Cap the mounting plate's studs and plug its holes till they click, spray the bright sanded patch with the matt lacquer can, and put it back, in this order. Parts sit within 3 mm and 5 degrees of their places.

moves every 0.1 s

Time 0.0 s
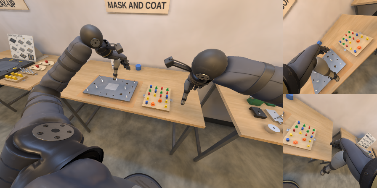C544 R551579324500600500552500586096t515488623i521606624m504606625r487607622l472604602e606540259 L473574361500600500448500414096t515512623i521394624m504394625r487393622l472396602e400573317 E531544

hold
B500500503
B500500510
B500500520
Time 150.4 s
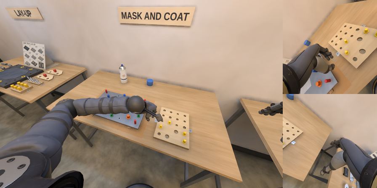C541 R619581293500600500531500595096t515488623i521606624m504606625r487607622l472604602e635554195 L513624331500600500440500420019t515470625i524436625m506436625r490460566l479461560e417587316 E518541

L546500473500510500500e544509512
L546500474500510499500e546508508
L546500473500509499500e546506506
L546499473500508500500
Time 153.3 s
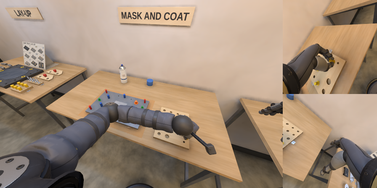C541 R619581293500600500531500595096t515488623i521606624m504606625r487607622l472604602e635554195 L558627305500600500420500440004t515462624i524444625m506442625r490460563l479461557e463593318 E518541

L461481516500494500500t501489497m499506498l500500498e467491509
L454494519500492500500t501488496i499506498m499507497r500500497l500500498e457498505
L450500520500490500500t502486496i498507498l500500498e453500502
L450501519500489500500t502486495m500508497r500499497l500499498e452499499
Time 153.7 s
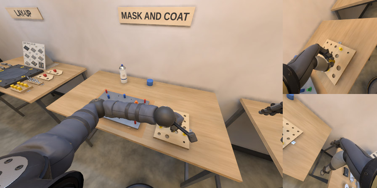C541 R619581292500600500531500595096t515488623i521606624m504606625r487607622l472604602e636554195 L539622312501600500427501431004t515462624i524445625m506443625r490460560l479461554e446591321 E518541

L451501519499489501500t502487496i498506498m500507497r500499497l500499498
L452500520499488501500t502486495i499507497m500508497
L451500520500487501500t501491497i499505498m500506498r500499498l500499499
L451500520500487500500l500499499
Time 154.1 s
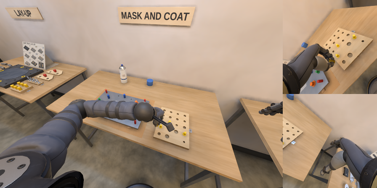C541 R619580293500600500531500595096t515488623i521606624m504606625r487607622l472604602e635554195 L518622321501600500441500419003t515462624i524445625m506443626r490459557l479460552e425590318 E518541

L451501520500487500500m500506497r499499499e454490486
L451501519500487500500r499498499l500499499e455487484
L451500519500487501500e457486482
L451500520500488501500e458485479
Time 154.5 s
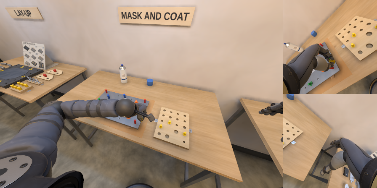C541 R619580293500600500531500595096t515488623i521606624m504606625r487607622l472604602e636554195 L497622329501600500458500409004t515463624i524445625m506443625r490457556l478458551e405585311 E518541

L451500520500488500500e459483476
L451500520500489500500e462481474
L451501519500490501500
L453501519500491501500
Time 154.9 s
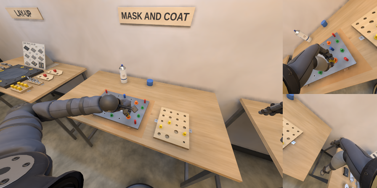C541 R619581293500600500531500595096t515488623i521606624m504606625r487607622l472604602e636554195 L478622337501600500472500404004t515463624i524445625m506443625r490457556l478458551e389577300 E518541

L460505516500493500500
L469510513500495500500
L481519508
L492525503
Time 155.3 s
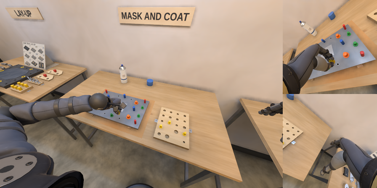C541 R619581293500600500531500595096t515488623i521606624m504606625r487607622l472604602e636554195 L462627344500600500481500402004t515463624i524445625m506443625r490457556l478458551e381573292 E518541

L498524501
L500517500
L500508500
hold
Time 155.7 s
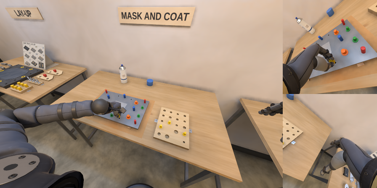C541 R619581293500600500531500595096t515488623i521606624m504606625r487607622l472604602e635554195 L461635344500600500481500402004t515463624i524445625m506443625r490457556l478458551e381575291 E518541

L500500499
hold
L500501500
L500502501
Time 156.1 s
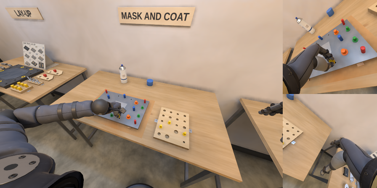C541 R619581293500600500531500595096t515488623i521606624m504606625r487607622l472604602e635554195 L461635344500600500481500402004t515463624i524445625m506443625r490457556l478458551e381575291 E518541

L500504501
L500505501
L500506500
L500506500
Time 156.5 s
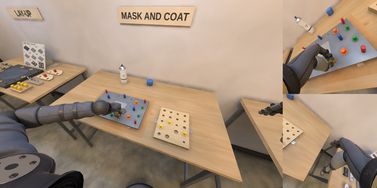C541 R619581293500600500531500595096t515488623i521606624m504606625r487607622l472604602e636554195 L461637344500600500481500402004t515463624i524445625m506443625r490457556l478458551e381576291 E518541

L500506500
L500505500
L500505500
hold
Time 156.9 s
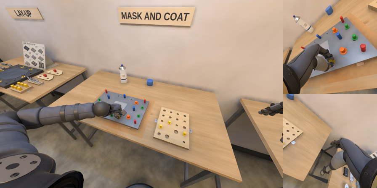C541 R619581293500600500531500595096t515488623i521606624m504606625r487607622l472604602e636554195 L461639344500600500481500402004t515463625i524445625m506443625r490457556l478458551e381577291 E518541

hold
L500504500
L500509500
L500513499t501488496m500505498
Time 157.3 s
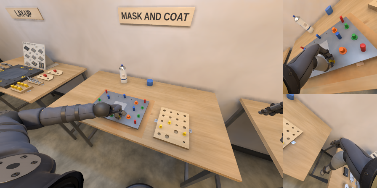C541 R619581293500600500531500595096t515488623i521606624m504606625r487607622l472604602e635554195 L461640344500600501481501402004t515463625i524445625m506443625r490457556l478458551e382577292 E518541

L500517499t501486495
L499518499m500505498
L499520499t501484494i499504498m500506498
L499521499
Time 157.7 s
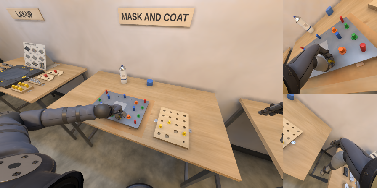C541 R619581293500600500531500595096t515488623i521606624m504606625r487607622l472604602e635555197 L462642346501600503481503402003t515464625i523447624m506445624r490457556l478458551e382578293 E518541

Li499504499
hold
hold
L498512498t501491498i500502500m500502500
L498504498t500499500i500499500m500500499
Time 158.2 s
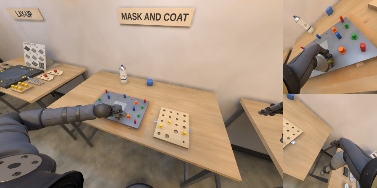C541 R619581293500600500531500595096t515488623i521606624m504606625r487607622l472604602e635555196 L462641346501600502481502402004t515464624i523447624m506444624r490457556l478458551e382578292 E518541

L499502499t500502500i500499499m500499499
L499500499t500503499i500497499m500498499
L499494498t500504499i500496500m500496500
L500485499t500504500i500496500m500496500e497491501
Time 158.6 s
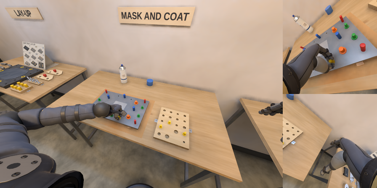C541 R619581293500600500531500595096t515488623i521606624m504606625r487607622l472604602e636554195 L461639344500600500481500402011t515468624i524443624m506441624r490457556l478458551e382577291 E518541

L502473499m500497500e497488502
L506464499m500499500e500488505
L520467495500504500500i500497501m500499501r500502504l500502504e508497512
L534475492500508500500i500496501m500498501l500501503e518508520
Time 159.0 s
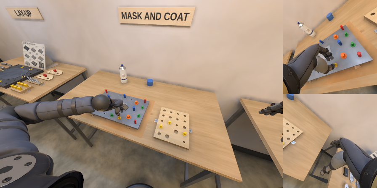C541 R619580293500600500531500595096t515488623i521606624m504606625r487607622l472604602e636554195 L467626342500600500477500403016t515470624i523440624m506439624r490458558l478459552e383573294 E518541

L545487489500512500500i500496501m500498501r500502507l501502506
L550496489500515500500m500498501r500500504
L550501488500517500500i500499501r500500502l500500503
L548500488500518500500i500499501r500500502l500500502
